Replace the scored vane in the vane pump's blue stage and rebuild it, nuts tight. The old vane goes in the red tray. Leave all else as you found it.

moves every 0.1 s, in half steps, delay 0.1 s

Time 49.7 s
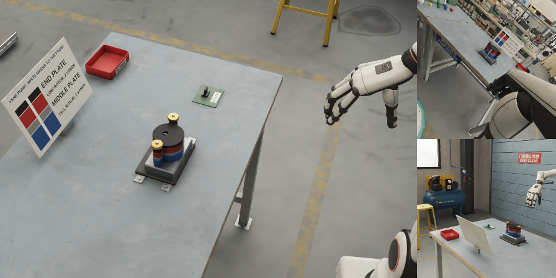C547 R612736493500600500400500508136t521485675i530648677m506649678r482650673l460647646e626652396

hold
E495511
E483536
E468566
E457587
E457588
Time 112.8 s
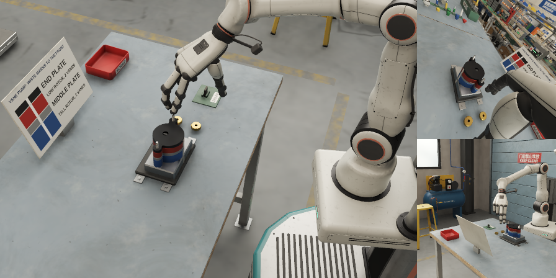C547 R502746521500600500410500457136t522485675i533642679m509647678r486557594l470556584e615653489

R496450491t500515500m500488500
R491456484500504500500t499511500i500492499m500495500
R489466479502512499500i500496500m500495500
R489478474506520499500t500502500i500501500m500499500
R485488465508526499500i500499500m500498500
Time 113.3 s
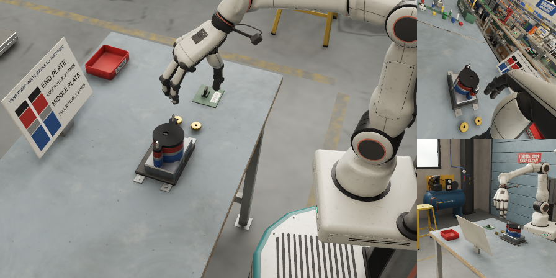C547 R500735518500600501408500461106t521503676i534630678m509631678r486557594l470556584e618652486

R479490457509532501500
R474494450510534502500i500497500
R474496450510532502500
R474498448510532502500
R474496448510532502500
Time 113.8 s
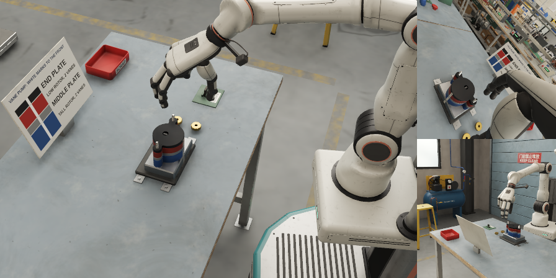C547 R494734507502600509401503489104t522504676i534629678m509629678r486557594l470556584e624652484

R474496448510532502500
R471498447509532501500
R472500449509534501500
R475506456509532501500
R481510467508526503500
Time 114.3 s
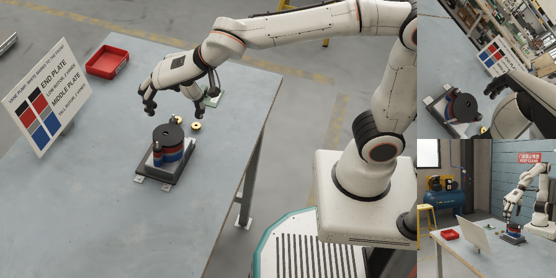C547 R487733493506598516402502520104t522504676i534629678m509629678r486557594l470556584e619652484

R486514478505516502500
R495522487503508501500
R497532493500502500500
R498528496
hold
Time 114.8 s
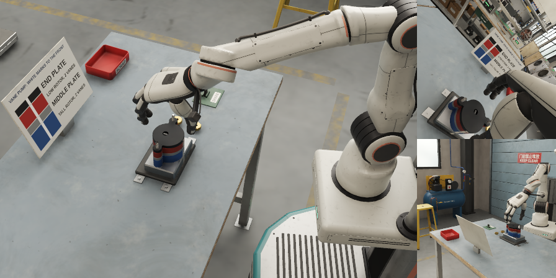C547 R483738487507598520406500534104t522504676i534629678m509629678r486557594l470556584e612653483

hold
hold
R503498501
R503502501
R503516501
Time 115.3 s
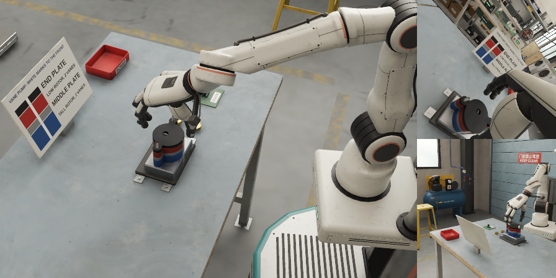C547 R483740487507598520406500533104t522504676i534629678m509629678r486557594l470556584e612653482

R503532503
R502542504
R501546502
R503546501
R503546501
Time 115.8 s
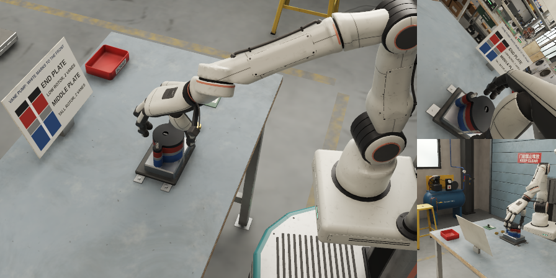C547 R483750487507598520406500533104t522504676i534629678m509629678r486557594l470556584e609653482

R502540499
R503534501
R501516502
hold
hold
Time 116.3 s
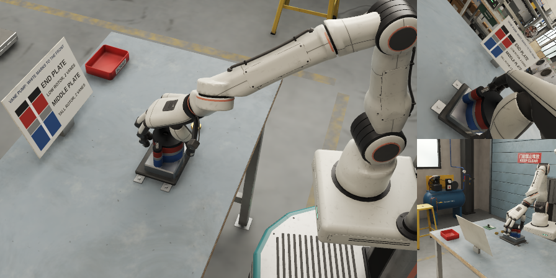C547 R483759487507598520406500533104t522504676i534629678m509629678r486557594l470556584e606654482

Rt500505500i500497500m500497500
Rt500510500i500491500m500491500
Rt500513500i500488500m500488500
Rt500512500i500488500m500488500
Rt500511500i500488500m500488500
Rt499500500i499500500m500499500
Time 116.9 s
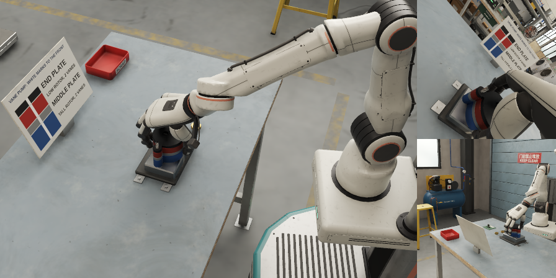C547 R483759487507598520406500533081t522515676i534617678m509617678r486557594l470556584e606654482

Rt501517499i499493499m500494498r500501498l500500498
Rt502533496i499486499m500487497r500500496l500500496
Rt503543492i499480497m499481495r500500496l501500496
Rr500500496l501501496
Rt502543491i498478497m499478495r500500496l501501496
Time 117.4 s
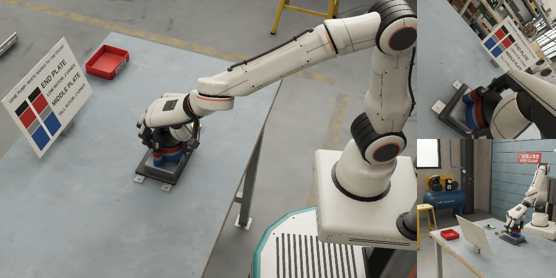C547 R483759487507598519406500533077t522517677i534616678m509616677r486557590l470556580e606654482

Rr500500496
Rr499501496l500501497
Rt503543491r499501496l500501497
hold
Rr500501497l500501497
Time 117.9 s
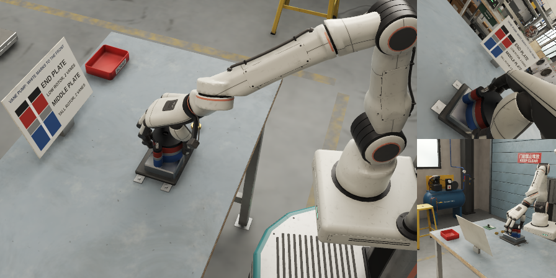C547 R483759487507598519406500533077t522517677i534616678m508616677r486558583l470558575e606654482

hold
Rr500502498l500501498
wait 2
R501486502r499502499
R501476502
R501464502
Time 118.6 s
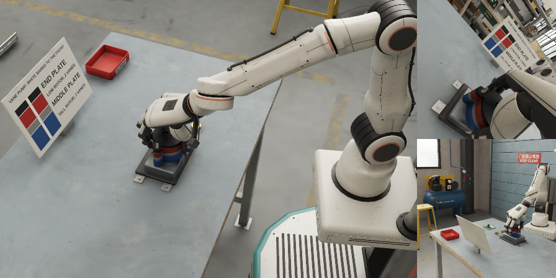C547 R483759487508598519406501533077t522517677i534616678m508616678r486560580l469559572e606654482

R500458500
R500452500
R500452500
R502456499
R503462501
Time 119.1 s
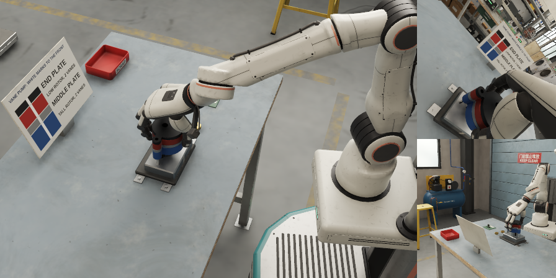C547 R483750487507598519406500533077t522517677i534616678m509616678r485561580l469559572e609653482

R501462502
R503462501
R502462499
R502460499
R503462501
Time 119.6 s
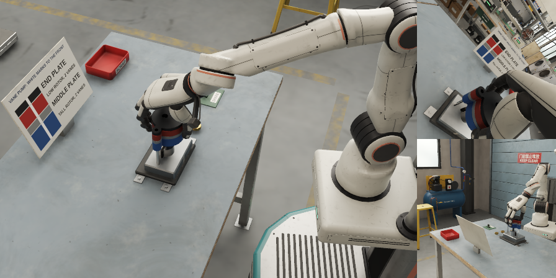C547 R483742487507598519406500533077t522517677i534616678m509616678r485561580l469559572e611653482

R501462502t501543491m500479495
R503464501
R502468499
R502478499
hold
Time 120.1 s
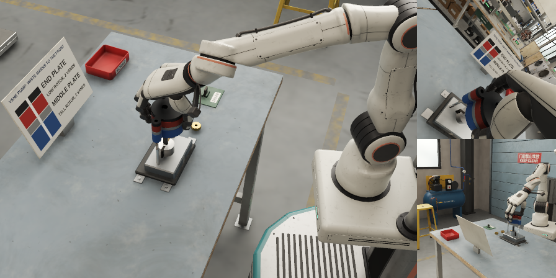C547 R483734487507598519406500533077t522517677i534616678m509616678r485561580l469559572e613653483

hold
hold
hold
R504492500
hold
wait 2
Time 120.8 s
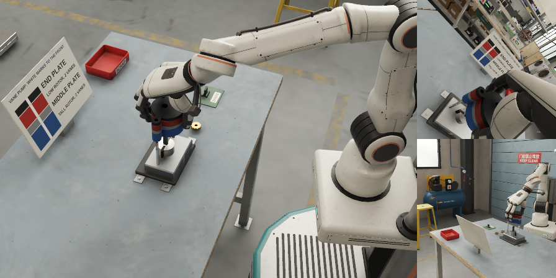C547 R483733487507598520406500533077t522517677i534616678m509616678r485561580l469559572e613653483

R499492487
R494492470
R489492453
R484492442
R483492434
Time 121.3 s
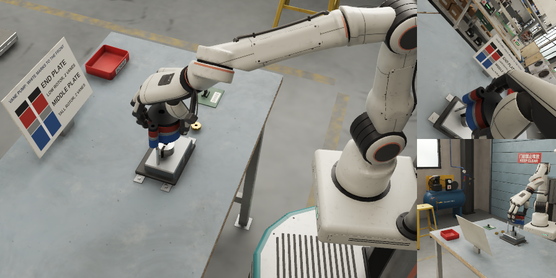C547 R481733479507598520406500533077t521517677i534616678m509616678r485561580l469559572e611653482

R481492430
R482492427
R482492427
R481492430
R482494432
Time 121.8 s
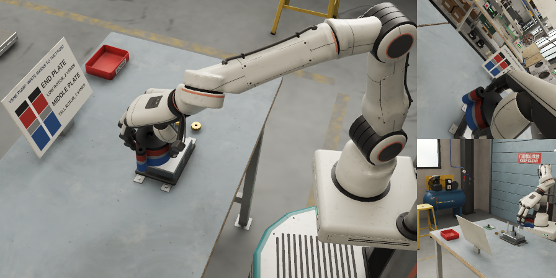C547 R475733460507598520406500533077t521517677i534616678m509616678r485561580l469559572e601655477

R483502434
R485514439
R489532455
R493544468
R496552486
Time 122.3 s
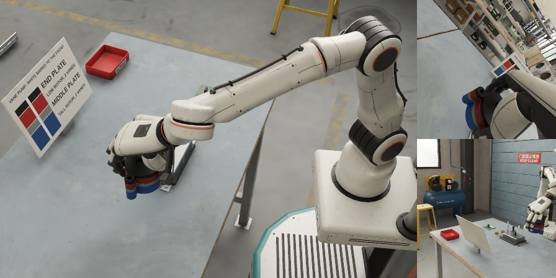C547 R471740444507598520406500534077t521517677i534616678m509616678r485561580l469559572e592659469

R498556496
R503560501
R503556503
R503552503
R503544501t503543491
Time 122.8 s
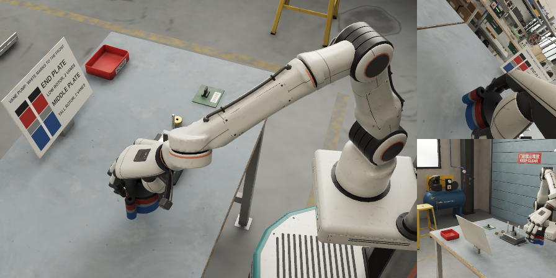C547 R470758443507598520406500533077t521517677i534616678m509616678r485561580l469559572e588661467

R503530501
R503520501
R501514502
R501510502
R503502501
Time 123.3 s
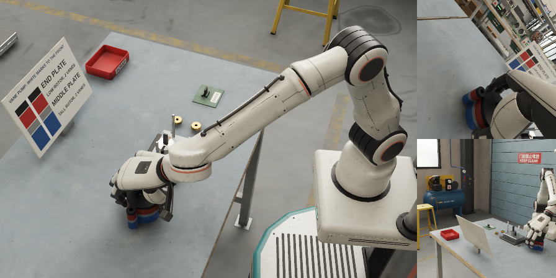C547 R470767442507598520406500533077t522517677i534616678m509616678r485561580l469559572e585662466

R503494501
hold
hold
hold
hold
R501490502
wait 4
R503496501
R503498501
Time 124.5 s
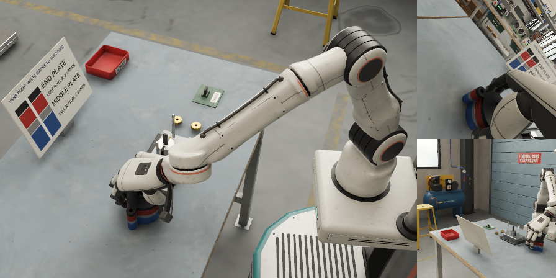C547 R470768443507598520406500533077t522517677i534616678m509616678r485561580l469559572e585663466

R503498501
R501498502
R501498502
R503498501
R503502501
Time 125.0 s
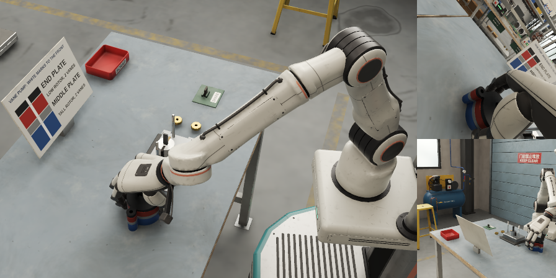C547 R470769443507598519406500533077t522517677i534616678m509616678r485561580l469559572e584663465

R503492501
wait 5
Rt504541492m500480496
R501498502t501520498i499490500m500490499
Rt499500500i500501500m499500500
Rt500499500m500501500
Rt500499500i500502500m500502500
Rt500499500i500502500m500502500
Rt500498500i500503500m500503500
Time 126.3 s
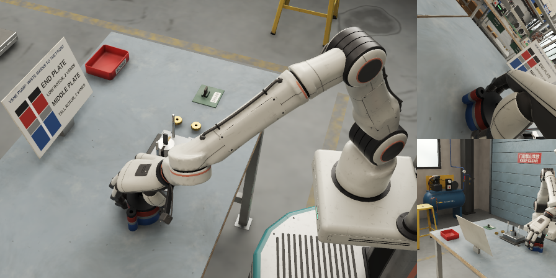C547 R470769443507598520406500533083t521514677i534618678m509618678r485561580l469559572e584663465

Rt500492500i500508500m500508500r500500504l500499502
Rt500488500i500512500m500512500r500499506l501497507
Rt500492500i499508500m500508500r501495507l500498505
Rt500497500m500503500r501497507l501498508
R503484501t500501500r500501505
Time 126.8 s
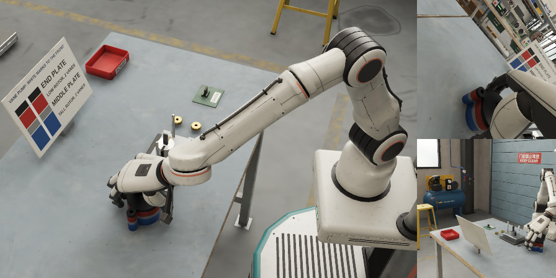C547 R470769443507598520406500533105t521503677i534630678m509630678r486557587l469556578e584663465

R503462501r499501505l501499505
R503436501
R503416503r500499502
R503418503r500499501l501500501
R503434503
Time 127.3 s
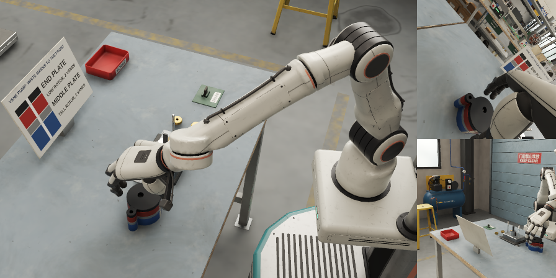C547 R470755442506598520406500533104t521504677i533630678m509629678r486558593l470555584e588661467

R503460501
hold
hold
hold
hold
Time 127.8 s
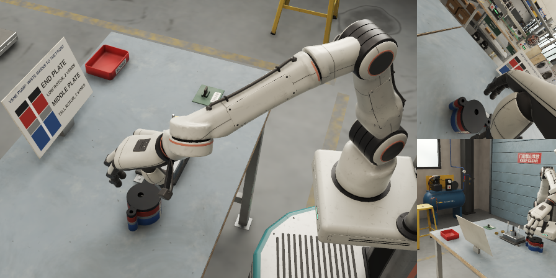C547 R470748442507598520406500533104t521504677i533630678m509629678r486557593l470555585e590660468

Rt500499500i499501500m500498499
Rt500495500i497506500m499477493
Rt500488500i493513500m498446469
Rt500484499i491514499m499442445
R503496503t500487498i492511498m501463445
hold
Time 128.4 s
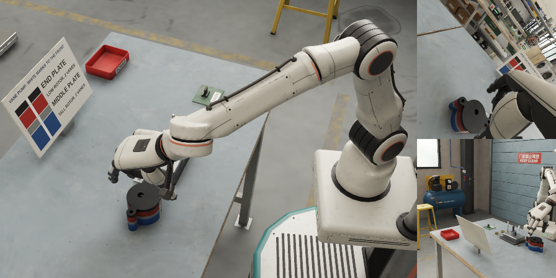C547 R470748442507598520406500533097t521488676i525645678m507568632r486557593l470555585e590660468

Rm501496488
Rm501499492
R501498502
Rm500501496
R503492501t500509501i499496501
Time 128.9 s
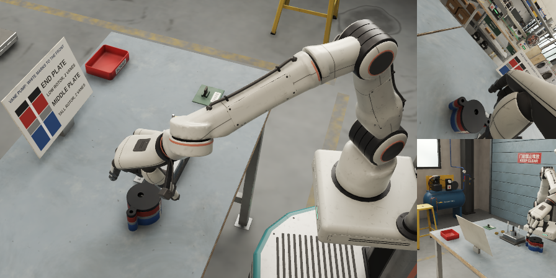C547 R470748442507598520406500533098t521485675i522647677m509562606r486557593l470555585e590660468

R503474503t500514502i499491502
R502454506t500516501i500487501
R505444513t500513500i500492499
R508448523496500502500t500511500i500496498
R510462533487502505500t500512500i500494499
